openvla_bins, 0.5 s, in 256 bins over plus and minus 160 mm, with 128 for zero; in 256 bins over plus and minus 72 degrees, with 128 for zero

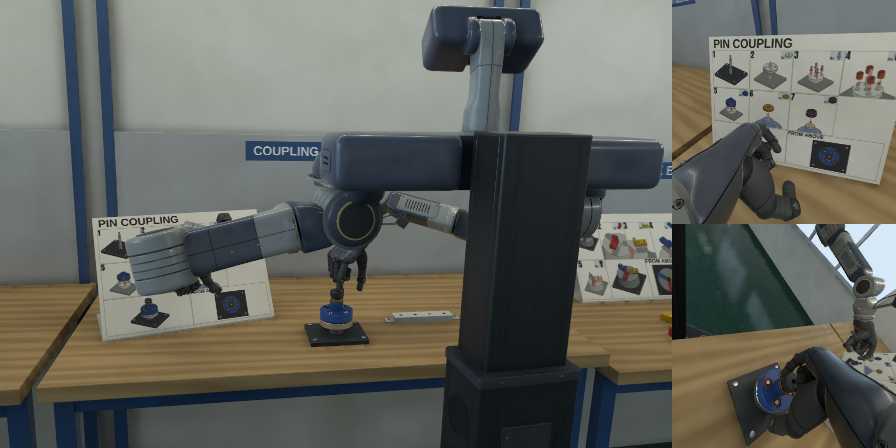R 33 158 1377, -3 98 20, -68 13 -72, 38, tips 15 9 124, 19 81 125, 6 44 74, -10 40 66, -21 39 60. L -309 159 1345, 28 74 62, 83 13 -54, 27, tips 16 -18 106, 16 -76 108, 6 -43 74, -10 -40 66, -22 -39 60. Base. Camera 548, 3 -98 -20

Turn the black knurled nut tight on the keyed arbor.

109 131 116 128 128 128 107 128 128 128 127 127 128 128 128 128 128 128 128 128 128 128 127 128 128 128 128 128 71 128 128 128 128 128 128 128 128 128 128 128 128 128 128 128 128 128 128
